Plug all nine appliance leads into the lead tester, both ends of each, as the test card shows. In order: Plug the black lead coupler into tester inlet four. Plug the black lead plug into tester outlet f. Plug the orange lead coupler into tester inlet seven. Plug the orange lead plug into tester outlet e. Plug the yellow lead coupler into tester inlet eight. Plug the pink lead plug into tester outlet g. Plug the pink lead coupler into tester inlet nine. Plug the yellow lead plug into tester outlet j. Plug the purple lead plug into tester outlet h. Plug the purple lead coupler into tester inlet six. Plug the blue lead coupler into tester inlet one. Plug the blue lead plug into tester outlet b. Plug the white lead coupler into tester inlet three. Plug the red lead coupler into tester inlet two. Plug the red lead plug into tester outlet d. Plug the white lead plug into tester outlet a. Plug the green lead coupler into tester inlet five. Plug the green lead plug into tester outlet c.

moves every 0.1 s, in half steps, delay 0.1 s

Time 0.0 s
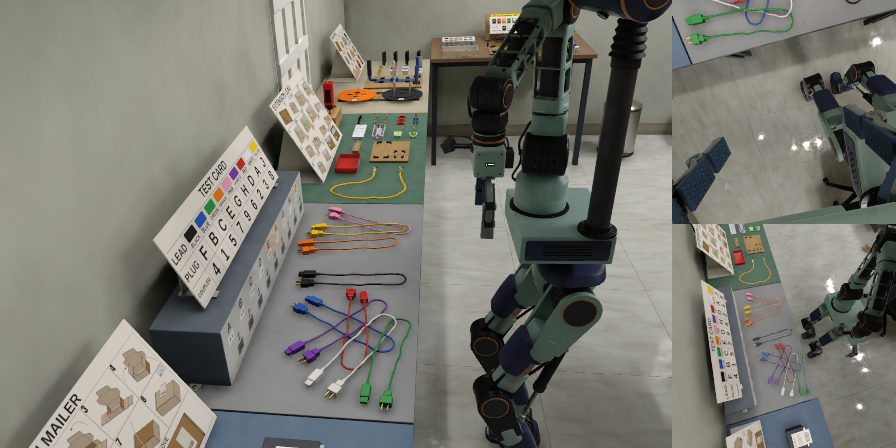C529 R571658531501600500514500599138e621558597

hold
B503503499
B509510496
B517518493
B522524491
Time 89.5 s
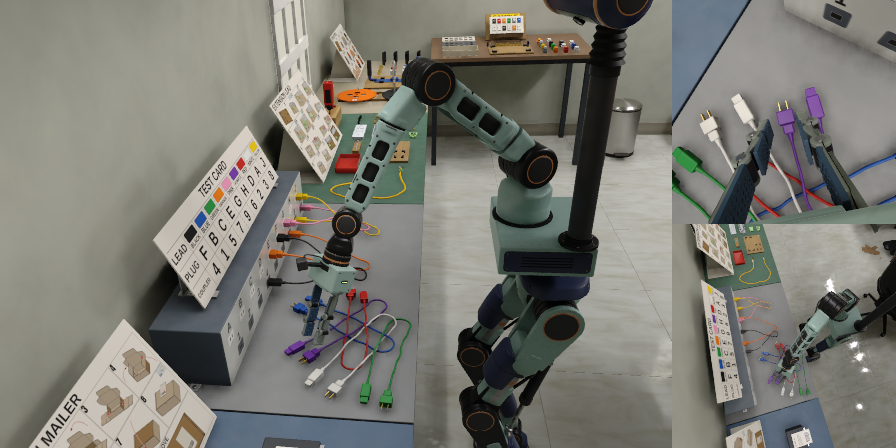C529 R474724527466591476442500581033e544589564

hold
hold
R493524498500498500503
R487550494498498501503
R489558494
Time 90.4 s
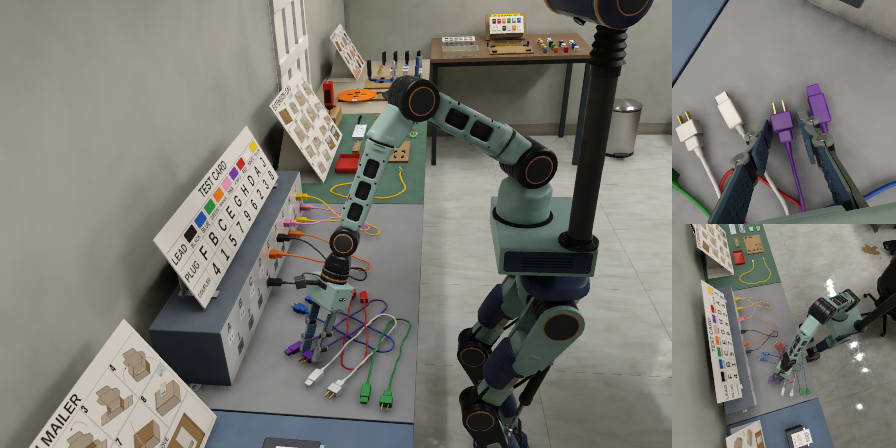C529 R472736526467591475441500581036e536598566

hold
R501500502501500502464
hold
R500500500500500500500
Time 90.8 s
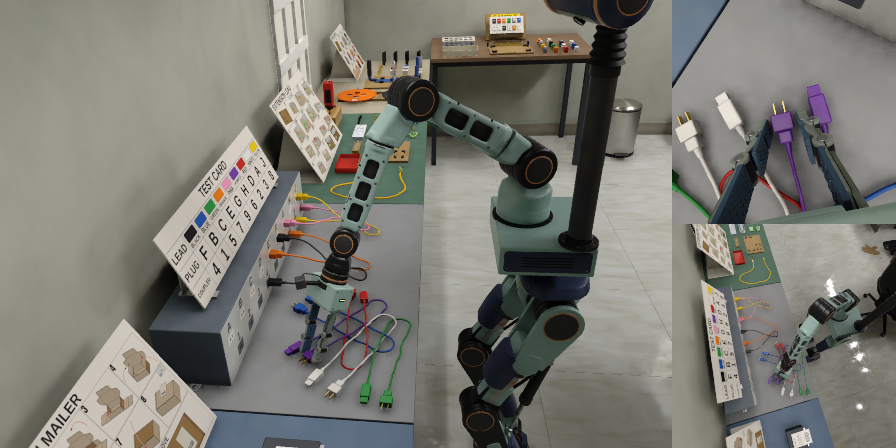C529 R472736526466591475441500581036e536598566

hold
hold
hold
hold
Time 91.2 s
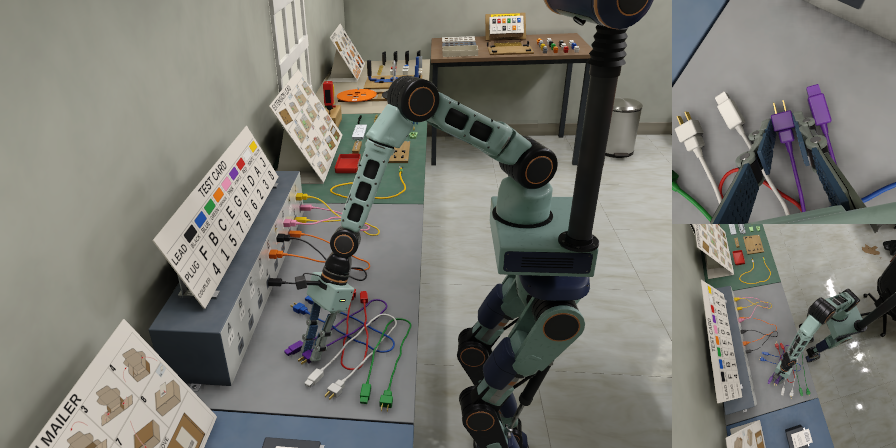C529 R472736526466591475441500581026e536598566

hold
R504470499
R510438498
R515414499500502500500
R515404499500508500500
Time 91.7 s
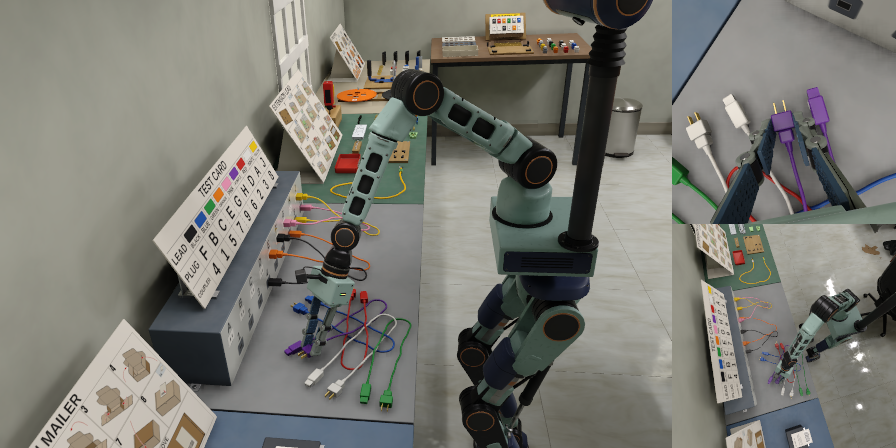C529 R472729526466591475441500581026e540593566

R513398501501514497500e584436457
R516396502501520497500e593444447
R517398504503526492500e593456441
R516396509508530486500e585468444
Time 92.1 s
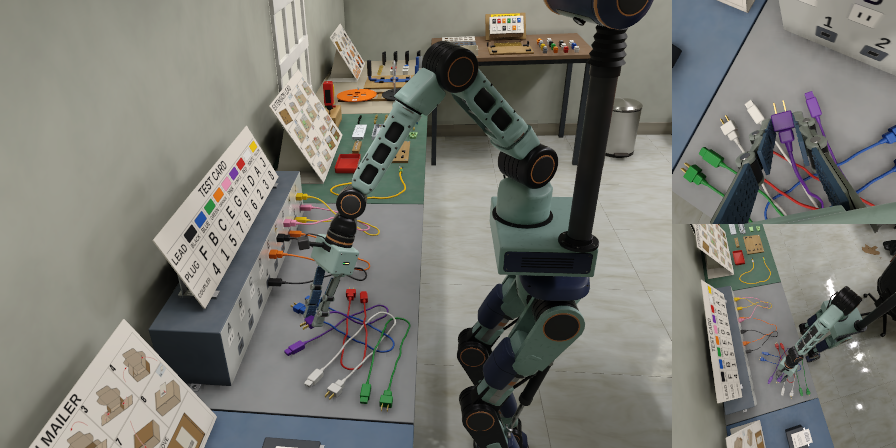C529 R476708526464591478449501586026e558579559

R517396511509532484500
R519396516509534484500
R519398521506534483500
R520400524506532483500
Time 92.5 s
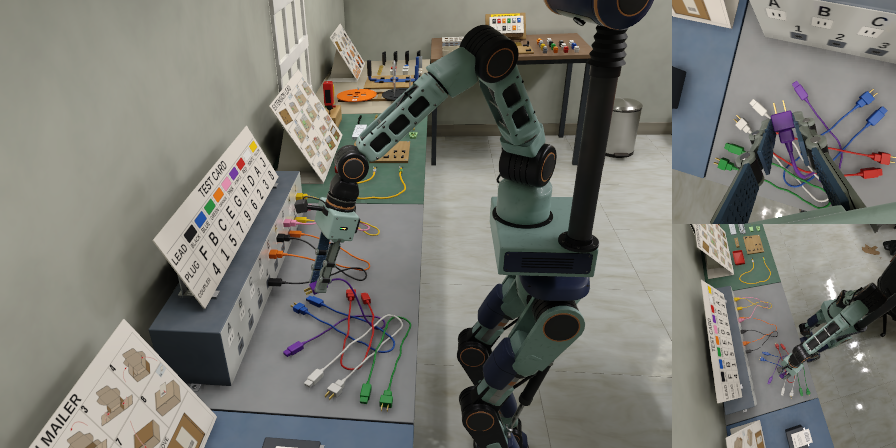C529 R480685528470595490470501596026e574572552

R522404530504530483500
R525406537502532482500
R528408545502532482500
R530412551501532485500
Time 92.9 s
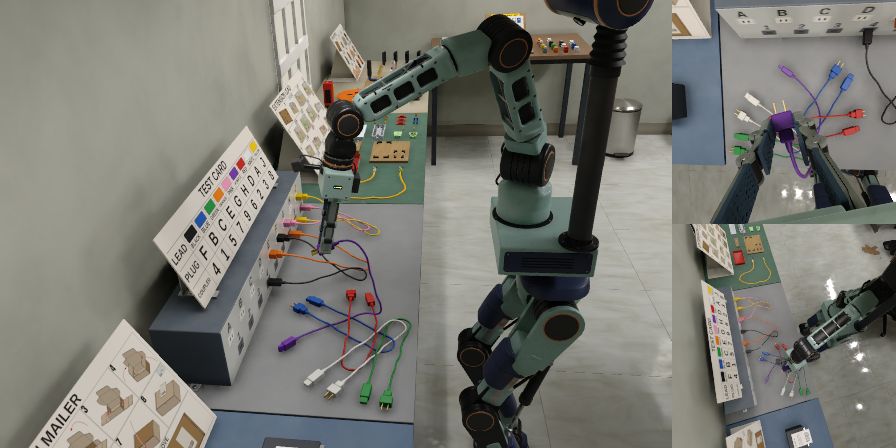C529 R485664535481598498494501600026e580568555

R534416555501532485500e516488520
R534420562499532485500
R533424564499532485500
R532426567499532485500
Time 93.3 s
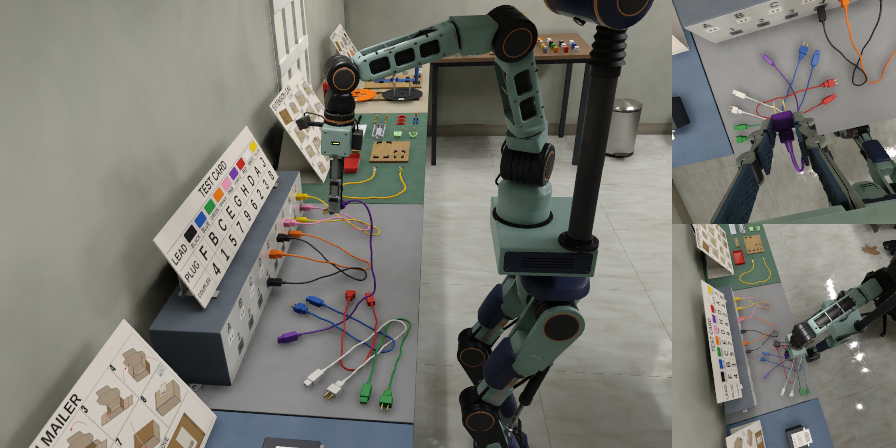C529 R492645546491600500518501598026e585565561

R526424567498532488500
R520422567499532492500
R513422568500532496500
R504420565499532498500
